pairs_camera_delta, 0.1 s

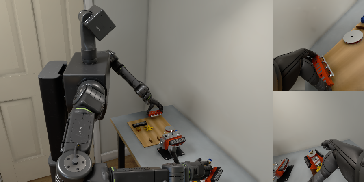R 201 270 944, -3 15 99, 100 0 3, 81, tips 12 -21 97, 17 101 98, 3 101 98, -11 101 96, -23 96 79. L 121 143 1677, -3 88 47, -92 15 -35, 81, tips 12 13 102, 18 -94 102, 3 -92 104, -10 -86 102, -24 -85 88. Base. Camera 940, 2 -89 -45

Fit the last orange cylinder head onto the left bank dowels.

R: position x=+0 y=+0 z=+0 thumb thumb_x=-1 thumb_y=+1 thumb_z=+1 index index_x=+0 index_y=-1 index_z=+0 middle middle_x=+0 middle_y=+0 middle_z=+1 ring ring_x=+0 ring_y=+0 ring_z=+0 little little_x=+0 little_y=+1 little_z=-1 | L: position x=+0 y=+0 z=+0 grip=-3 thumb thumb_x=+0 thumb_y=-11 thumb_z=+2 index index_x=-1 index_y=+13 index_z=+4 middle middle_x=+0 middle_y=+4 middle_z=+1 ring ring_x=+0 ring_y=+0 ring_z=+0 little little_x=+0 little_y=-1 little_z=+0 | base forward=+0 left=+0 turn_left=+0.0
